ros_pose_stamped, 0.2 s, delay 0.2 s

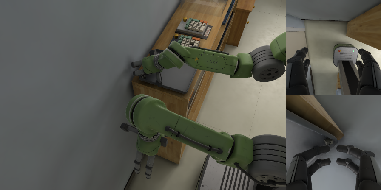R 622 -80 33, 68 -13 -72, 56 72 40, 14, tips 18 -15 131, 18 15 131, -18 15 130, -18 -15 130. L 419 242 63, 0 0 -100, 0 -100 0, 126, tips 18 74 147, 18 -74 147, -18 -74 147, -18 74 147. Base. Camera 284 452 749, 31 -48 -82, -90 -43 -9
right_pose: {position: {x: 0.6223, y: -0.0800, z: 0.0326}, orientation: {x: 0.364, y: 0.853, z: 0.081, w: 0.365}}
right_gripper: {position: 0.0140}
right_thumb: {thumb_x: 0.0182, thumb_y: -0.0147, thumb_z: 0.1309}
right_index: {index_x: 0.0184, index_y: 0.0153, index_z: 0.1307}
right_middle: {middle_x: -0.0184, middle_y: 0.0149, middle_z: 0.1302}
right_ring: {ring_x: -0.0184, ring_y: -0.0149, ring_z: 0.1303}
left_pose: {position: {x: 0.4190, y: 0.2425, z: 0.0625}, orientation: {x: 1.000, y: 0.000, z: -0.001, w: 0.000}}
left_gripper: {position: 0.1261}
left_thumb: {thumb_x: 0.0184, thumb_y: 0.0740, thumb_z: 0.1466}
left_index: {index_x: 0.0184, index_y: -0.0741, index_z: 0.1465}
left_middle: {middle_x: -0.0184, middle_y: -0.0741, middle_z: 0.1465}
left_ring: {ring_x: -0.0184, ring_y: 0.0741, ring_z: 0.1465}
base: {forward: 0.0000, left: 0.0000, turn_left: 0.000}

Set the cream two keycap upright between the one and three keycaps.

right_pose: {position: {x: 0.6210, y: -0.0790, z: 0.0304}, orientation: {x: 0.368, y: 0.850, z: 0.082, w: 0.367}}
right_gripper: {position: 0.0000}
right_thumb: {thumb_x: 0.0182, thumb_y: -0.0077, thumb_z: 0.1309}
right_index: {index_x: 0.0184, index_y: 0.0067, index_z: 0.1307}
right_middle: {middle_x: -0.0184, middle_y: 0.0064, middle_z: 0.1302}
right_ring: {ring_x: -0.0184, ring_y: -0.0064, ring_z: 0.1303}
left_pose: {position: {x: 0.4190, y: 0.2426, z: 0.0624}, orientation: {x: 1.000, y: 0.000, z: -0.001, w: 0.000}}
base: {forward: -0.0001, left: 0.0000, turn_left: 0.000}
